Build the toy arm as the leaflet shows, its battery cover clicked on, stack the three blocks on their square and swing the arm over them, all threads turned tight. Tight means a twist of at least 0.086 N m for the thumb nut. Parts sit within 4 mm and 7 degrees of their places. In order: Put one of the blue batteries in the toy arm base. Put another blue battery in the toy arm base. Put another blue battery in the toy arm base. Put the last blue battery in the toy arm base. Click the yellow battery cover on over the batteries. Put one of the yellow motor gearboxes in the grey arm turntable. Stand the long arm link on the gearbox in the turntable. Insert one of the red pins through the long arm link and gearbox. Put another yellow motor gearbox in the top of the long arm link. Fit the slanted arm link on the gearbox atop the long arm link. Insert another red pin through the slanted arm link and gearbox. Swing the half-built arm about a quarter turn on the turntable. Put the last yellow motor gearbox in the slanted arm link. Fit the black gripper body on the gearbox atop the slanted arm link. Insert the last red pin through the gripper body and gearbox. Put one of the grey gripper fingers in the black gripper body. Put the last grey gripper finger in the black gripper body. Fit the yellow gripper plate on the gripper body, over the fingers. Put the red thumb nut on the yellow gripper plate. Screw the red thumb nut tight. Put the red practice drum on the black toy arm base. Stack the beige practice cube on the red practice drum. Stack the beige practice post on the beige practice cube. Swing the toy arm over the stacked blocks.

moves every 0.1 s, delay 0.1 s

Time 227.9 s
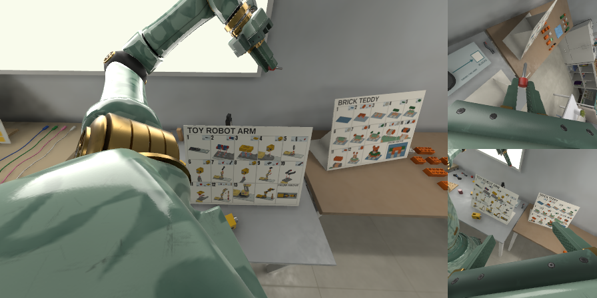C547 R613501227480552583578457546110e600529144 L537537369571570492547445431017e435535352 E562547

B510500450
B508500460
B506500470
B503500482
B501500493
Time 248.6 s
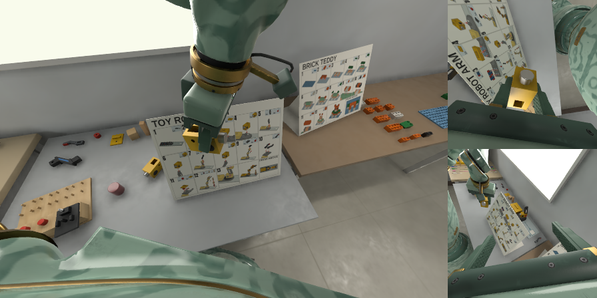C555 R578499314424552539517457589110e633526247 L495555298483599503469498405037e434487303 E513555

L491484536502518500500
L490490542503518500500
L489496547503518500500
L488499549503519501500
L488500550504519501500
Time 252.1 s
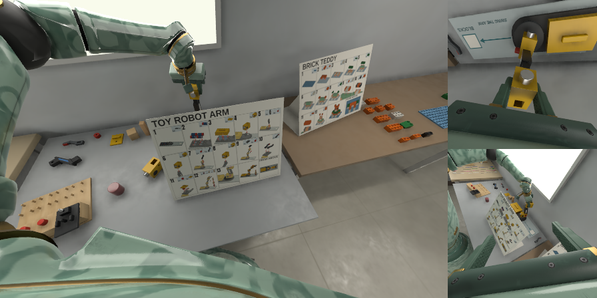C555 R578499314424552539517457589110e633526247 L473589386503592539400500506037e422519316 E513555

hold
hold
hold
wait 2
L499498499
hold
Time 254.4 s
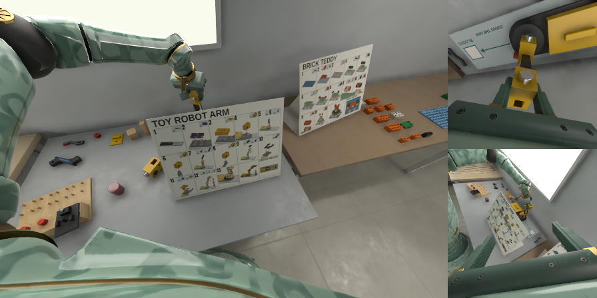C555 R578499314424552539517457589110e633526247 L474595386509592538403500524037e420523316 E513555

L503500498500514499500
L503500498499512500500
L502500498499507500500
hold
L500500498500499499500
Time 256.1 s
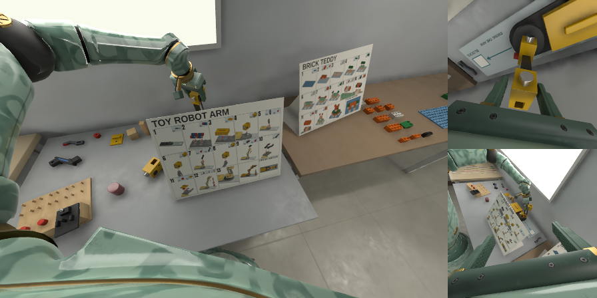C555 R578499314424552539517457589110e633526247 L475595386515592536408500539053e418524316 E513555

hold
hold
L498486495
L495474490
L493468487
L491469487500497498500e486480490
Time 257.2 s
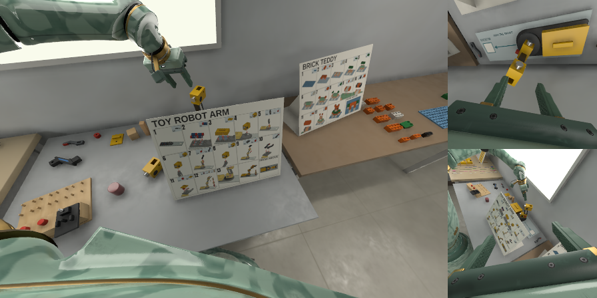C555 R578499314424552539516457589110e633526247 L464574375522590537403520510053e402515306 E513555

L475477484495475483500
L474477485495476484500
L474477485495476484500
L475477485494476484500
L475477485493476484500
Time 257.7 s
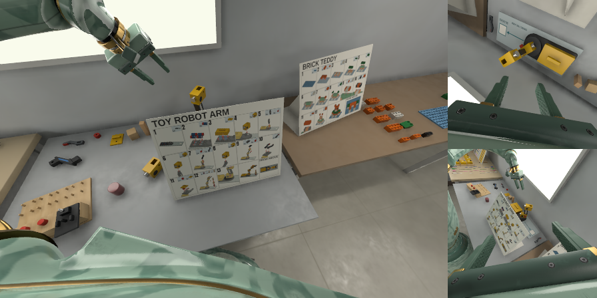C555 R578499314424552539516457589110e633526247 L450561367532585542420548464053e385518292 E513555

L475477485492477483500
L475477484490478482500
L475477484489479482500
L475476484489479482500
L475477485490479482500
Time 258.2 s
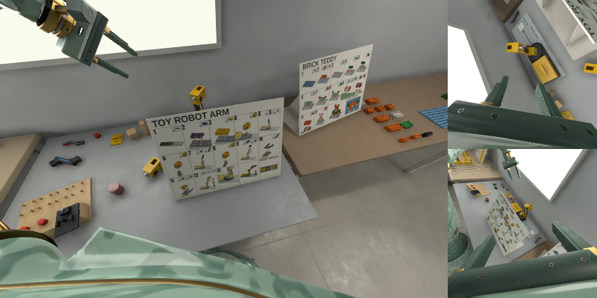C555 R578499314424552539517457589110e633526247 L436548358542580543462559428053e374524278 E513555

L475477485490479482500
L475477485490479483500
L477478486490481484500
L481482490492485487500
L487488493495489491500
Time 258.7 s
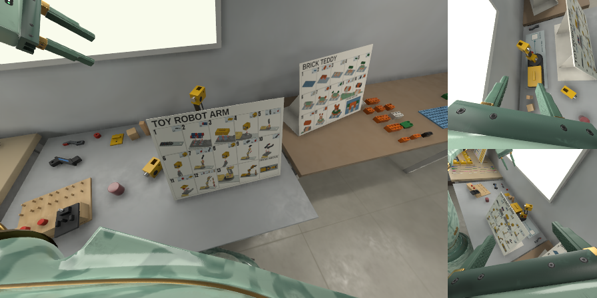C555 R578499314424552539516457589110e633526247 L423536350550573547511548413053e369530267 E513555

L494494496498494496500
hold
L500499500500500500500
hold
B500500502
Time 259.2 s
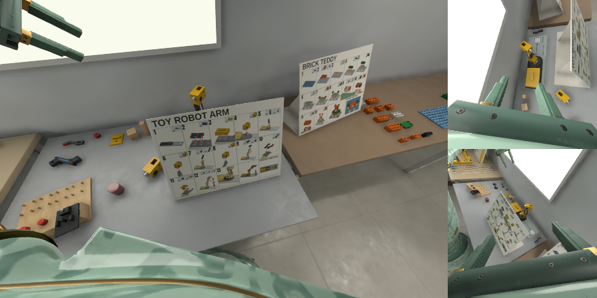C555 R578499314424552539517457589110e633526247 L420534349551571549521545413053e368532265 E513555

B499504509
B497511522
B495518538
B493524551
B492528561
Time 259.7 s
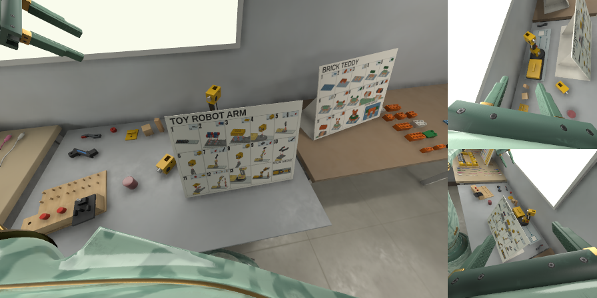C555 R578499314424552539517457589110e635526244 L420534349550571549521545413053e370532267 E512555

B491530566
B490532568
B491531565
B492528560
B493523549
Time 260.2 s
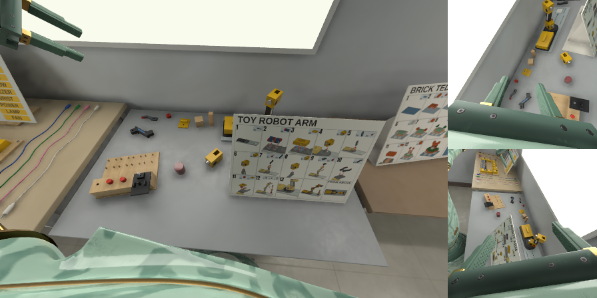C555 R578499314424553539516457589110e633526247 L420534349551571549521545413053e368532265 E513555

L502499499 B495517536
B498510521
B500504510
B501507514
B502514527
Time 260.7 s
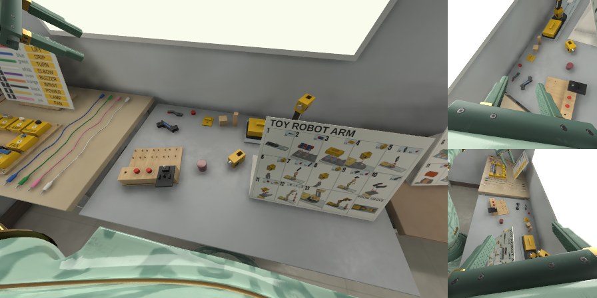C555 R578499314424552539517457589110e633526247 L420534349551571549520545413053e368532265 E513555

B504520542
B505526555
B505530563
B505532566
B505533568
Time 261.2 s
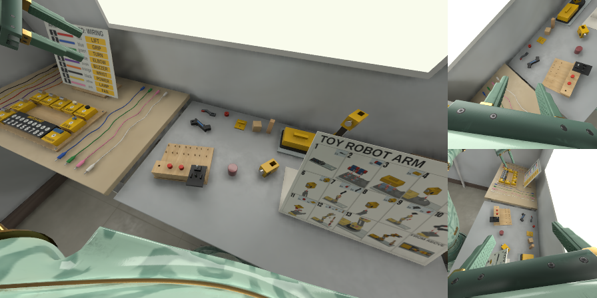C555 R578499314424552539517457589110e635526243 L420534349551571548521545413053e371532267 E512555

B504531564
B504527557
B504521545
B503515531
B502508515
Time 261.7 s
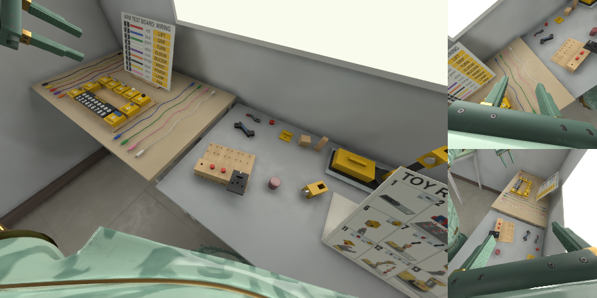C555 R578499314425553539516457589110e634526245 L420534349551571549521545413053e370532266 E513555

hold
hold
hold
hold
hold
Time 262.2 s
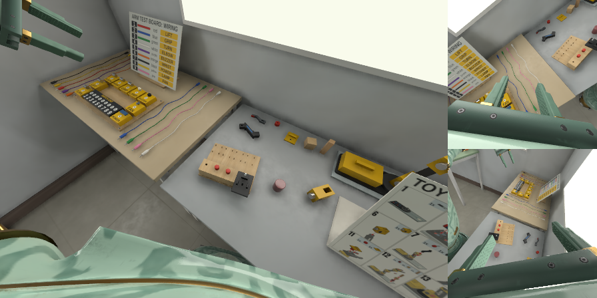C555 R578499314424552539517457589110e633526247 L420534349551571549521545413053e368532265 E512555

E488496
E463487
E429475
E398465
E380458
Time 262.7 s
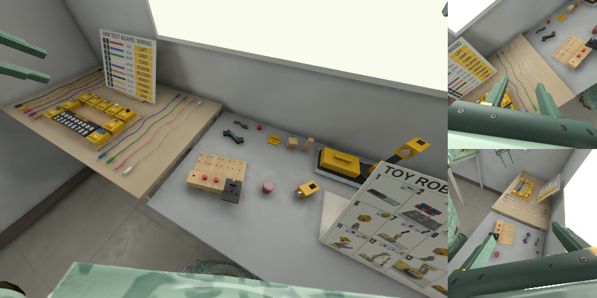C551 R561500325418552524499457590110e628527271 L400535330541571557537545418053e365533238 E502551

E377458
E390462
E419472
hold
hold
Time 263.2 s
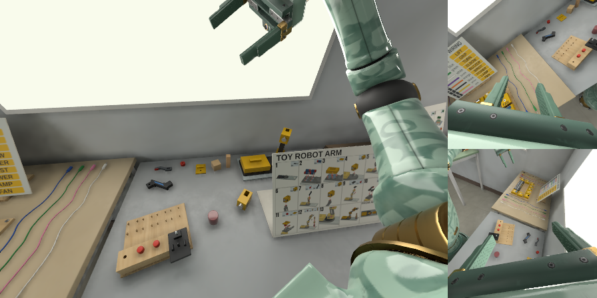C539 R500504339418552476450457575110e586531330 L362539255503571570575545452053e384537158 E468539

hold
hold
hold
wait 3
Re508493496
R500500499e515486492
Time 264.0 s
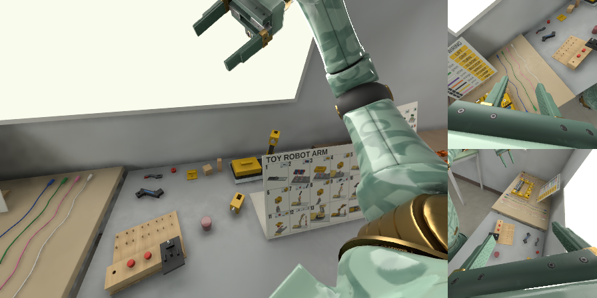C539 R495504339420552472447457573110e581532333 L361540249500571570577545455053e387537153 E466539

Re513483491
Re511484492
R500500499e512483491 Le500500500
R500500499500499500500e514478488
Re510482490
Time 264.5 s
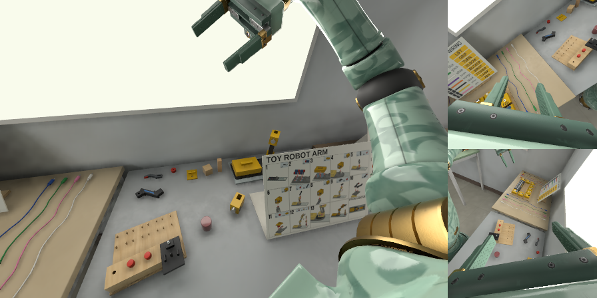C539 R495504339420552472447457573110e588524329 L361540249500571570577545455053e387537153 E466539

Re508485491
R500500500e507484491
Re506487492
Re505487492
hold
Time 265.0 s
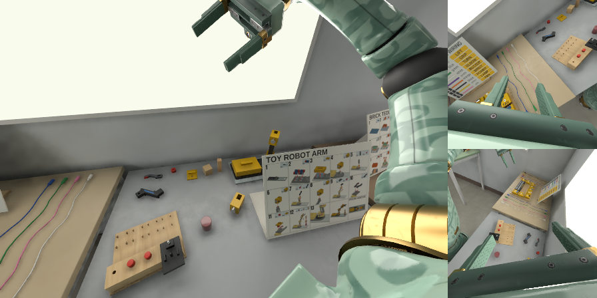C539 R495504339419552472447457573110e592516324 L361540249500571570577545455053e387538153 E466539

hold
hold
hold
R493512500499503498500
R486526501498506496500
R481536502497508496500
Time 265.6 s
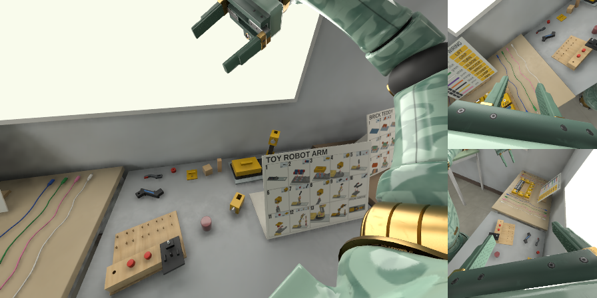C539 R494507339419553474448458574110e593514323 L361540249500571570577545455053e387538153 E466539

R478542502496510495500e499506503
R477545502496510495500e495503504
R476546502496510495500
R476547502496511495500
R477546502496511495500
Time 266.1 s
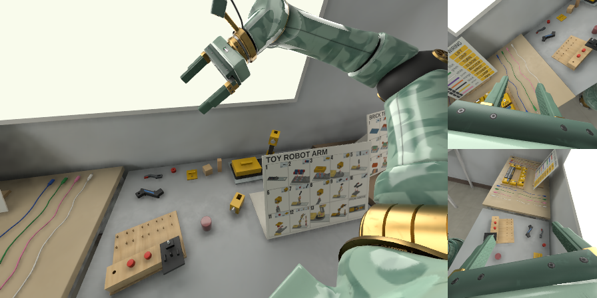C539 R483527340421558482457467584110e590517326 L361540249500571570577545455053e387538153 E466539

R477545502496511494500
R476546502496511494500e480496508
R476546502497511495500
R477546502497511495500
R477547502496511494500
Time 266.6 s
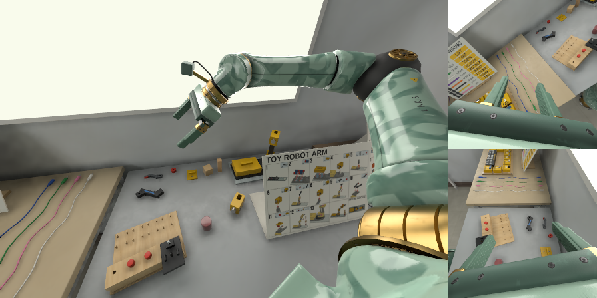C539 R470553342425566493473479594110e580517330 L361540249500571570577545455053e387537153 E466539

R477546502496510494500
R476546502496511495500e462496506
R476547502497511495500e456498505
R477546502497511494500e456503505
R477545502496511494500e459514504
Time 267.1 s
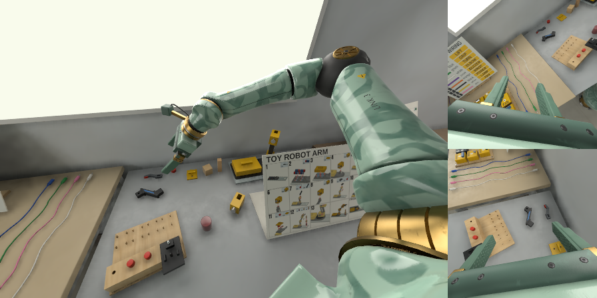C539 R455581343433574503492489599110e560517335 L362539249500571570577545455053e387537153 E466539

R477546502496511494500e458521503
R477546503497511495500
R477547503497511495500
R477546502497511494500
R478544502497511494500
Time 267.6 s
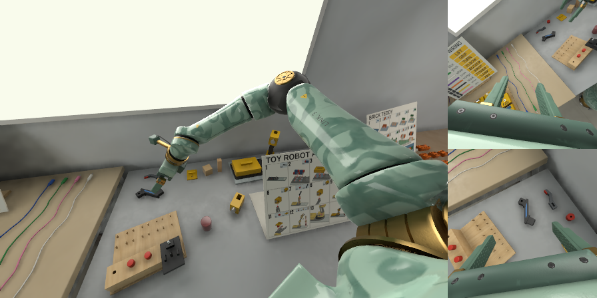C539 R442608345442581509511497599110e537529336 L361540249500571570577545455053e387538153 E466539

R479542502497510495500
R484532501498508496500
R489523501499506497500
R494511501
R498503500500501500500
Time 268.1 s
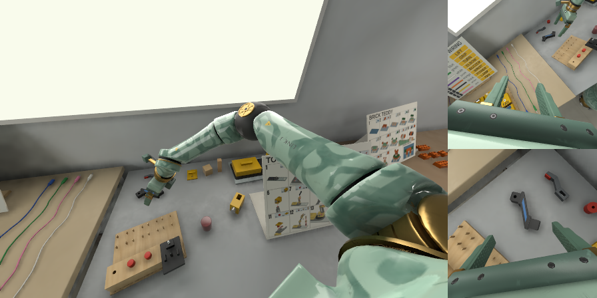C539 R433628346452587513526500596110e520543331 L361540249500571570577545455053e387538153 E466539

hold
hold
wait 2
R500498500
hold
R500499500
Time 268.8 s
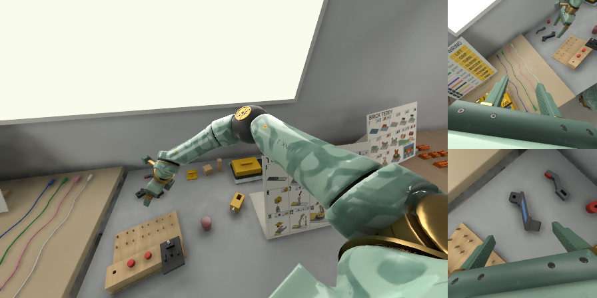C539 R432628346452587513527500596110e519544330 L361540249500571570577545455053e387538153 E466539

hold
hold
R490502507500501500460
R481505513500501500460
R478512512500501500460
R480517509500501500466
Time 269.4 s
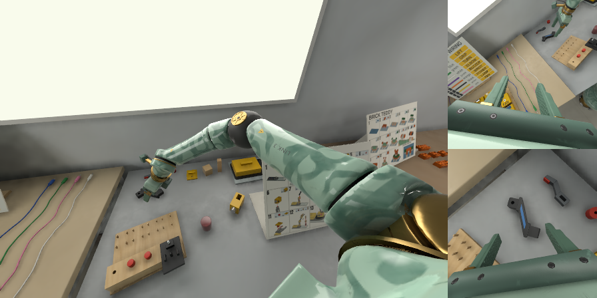C539 R428629348452587514528501596086e516548328 L361540249500571570577545455053e387538153 E466539

R486518506
R490517504
R492515503
R493513502
R496507501
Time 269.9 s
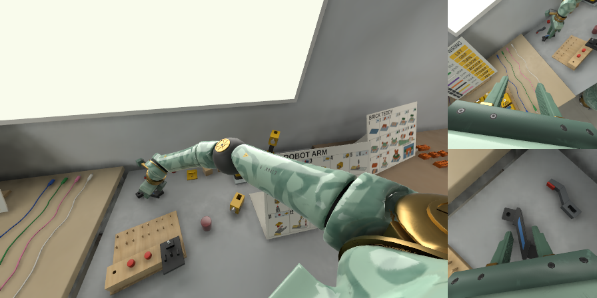C539 R420638352452587514528501596037e507561319 L361540249500571570577545455053e387538153 E466539

hold
hold
R500498500
R501495499500499500500
R501495499
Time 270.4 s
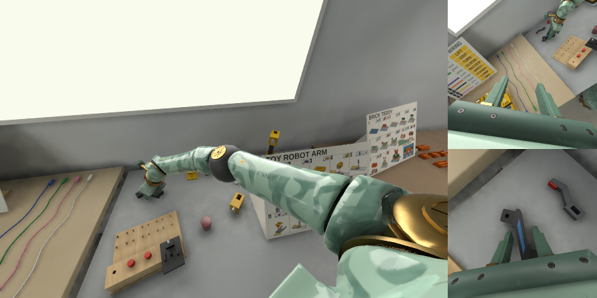C539 R419640353452587514529500596037e505563317 L361540249500571570577545455053e387538153 E466539

hold
hold
hold
R501498500
R501497500
R501497500
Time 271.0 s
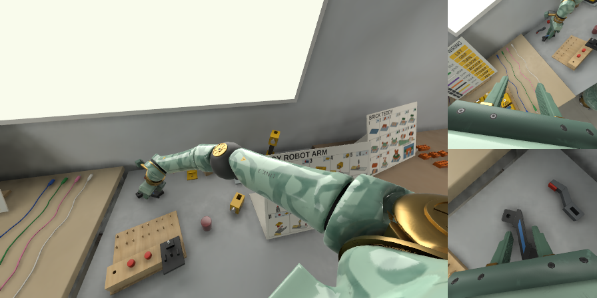C539 R419639352452587514528500596037e506562318 L361540249500571570577545455053e387538153 E466539

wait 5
R500500499
hold
hold
hold
R501499499500500500463
hold
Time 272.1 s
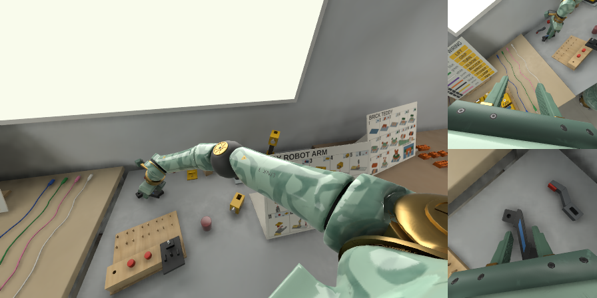C539 R419638352452587514528500596037e506561318 L361540249500571570577545455053e387538153 E466539

hold
R500500500
hold
hold
R500493500
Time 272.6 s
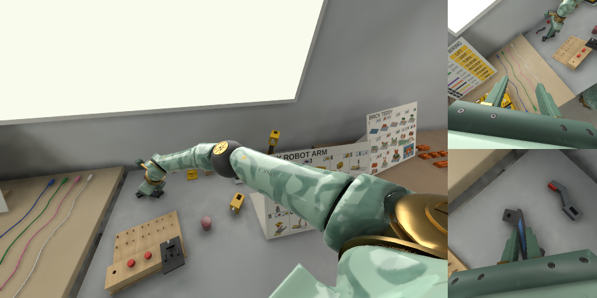C539 R419638352452587514528500596014e506561319 L361540249500571570577545455053e387538153 E466539

R501482500
R504476502498503501500
R508478503494509503500
R512480504490514506500
R516481507487519508500
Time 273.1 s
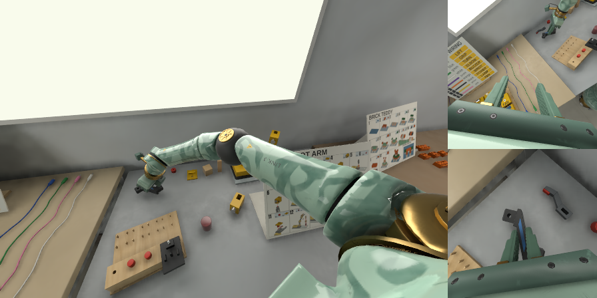C539 R421630353451586513534505594014e510554324 L361540249500571570577545455053e387538153 E466539

R519480508485522508500
R519480508484522508500
R519481508484522509500e528485514
R520481509484522509500
R520481508483521508500
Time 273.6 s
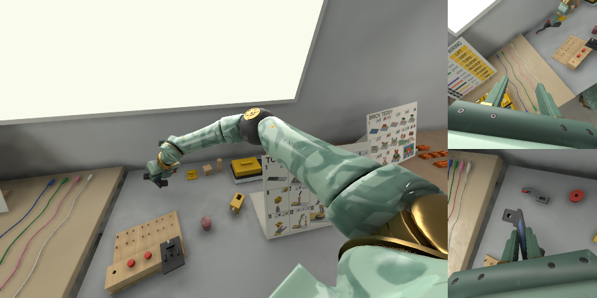C539 R431620357442581511564536568014e526545333 L361540249500571570577545455053e387538153 E466539

R520481508482521508500
R520482508482520508500
R519481508481519507500
R519480508480519507500
R520481508480519508500
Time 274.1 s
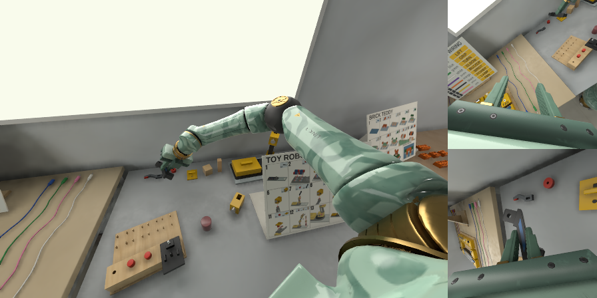C539 R442610362434574509574563522014e542541338 L361540249500571570577545455053e387538153 E466539

R520481508481519508500
R520482509481519508500
R519481508480518507500
R519481508479517507500
R520481508478516507500
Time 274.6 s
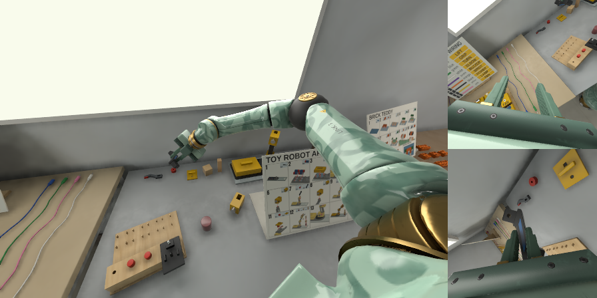C539 R453600366426566508562573470014e558540339 L361540249500571570577545455053e387538153 E466539

R520482508477516507500
R520481508477515507500
R520481508478515507500
R520481508478516507500
R519481508477515507500
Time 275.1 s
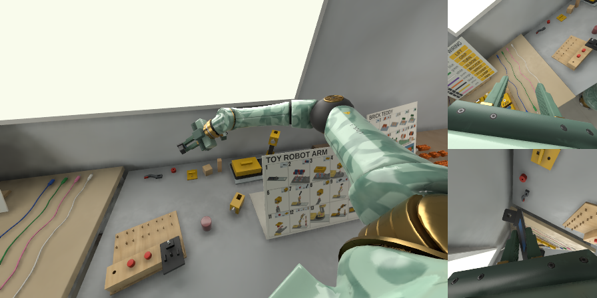C539 R464589371419558505536557426014e571541337 L361540249500571570577545455053e387538153 E466539

R520480508476514507500
R520481508476513506500
R520481508475512506500
R520481508475511506500
R519481508476511506500
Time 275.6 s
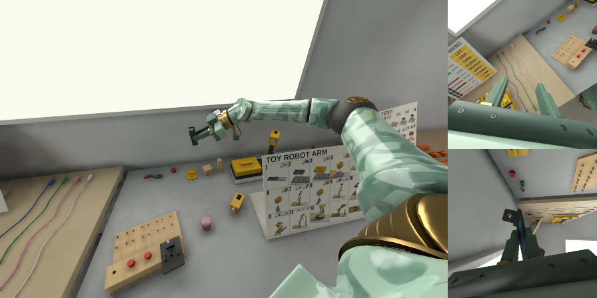C539 R475579376413549503507518402014e582541334 L361540249500571570577545455053e387538153 E466539

R520481508476512506500
R520481508475512506500
R520481508474510506500
R520481508474509505500
R520482508474508505500
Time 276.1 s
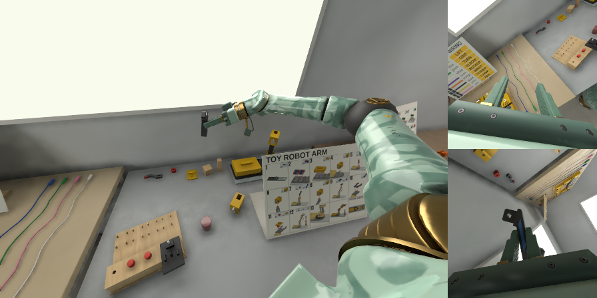C539 R486569380408539501486469406014e589540330 L361540249500571570577545455053e387538153 E466539

R520481508473508505500
R520481508473508505500
R520482508474507505500
R519482508475507505500
R516484507478506504500
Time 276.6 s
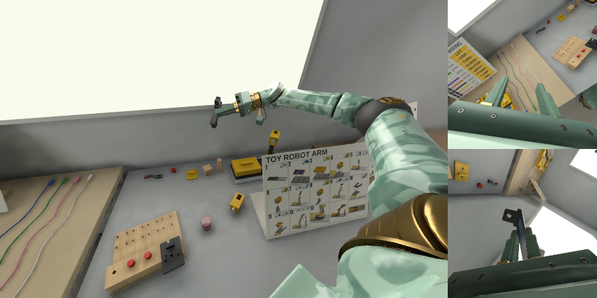C539 R497559385404529498479426436014e593539328 L361540249500571570577545455053e387538153 E466539

R512488505484505503500
R507493503491503502500
R503497501496501501500
hold
hold
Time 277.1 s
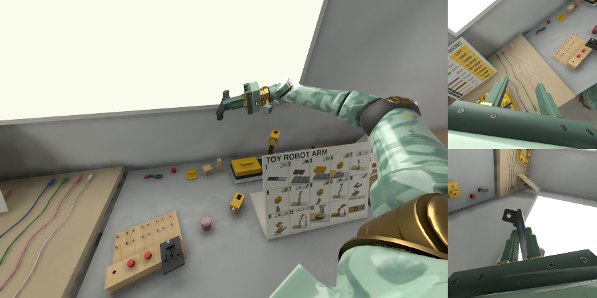C539 R503554387403523498480411460014e595538327 L361540249500571570577545455053e387538153 E466539

B499499501
B497494501
R501499499 B494487501
B491480502
B488473503
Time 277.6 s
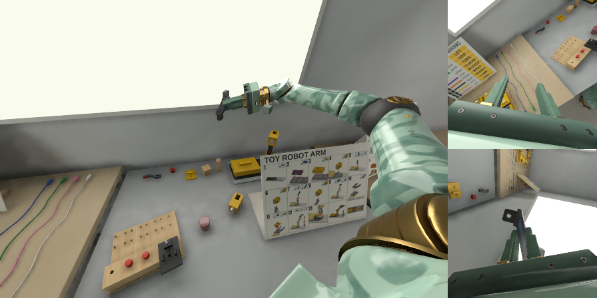C539 R503554387403523498480411460014e596538327 L361540249500571570577545455053e387538153 E466539

B485468504
B483463504
B481459504
B480456504
B479454505
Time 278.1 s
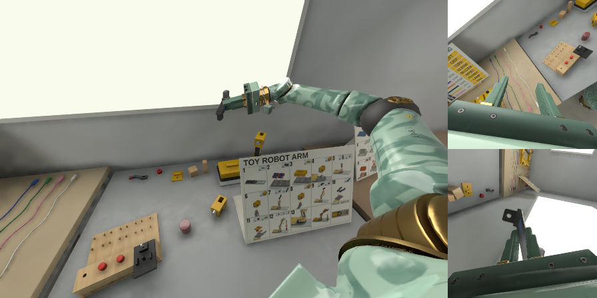C539 R503554387403523498480411460014e596538327 L361540249500571570577545455053e387538153 E466539

B478452505
B479453505
B479455505
B480457504
B482461504
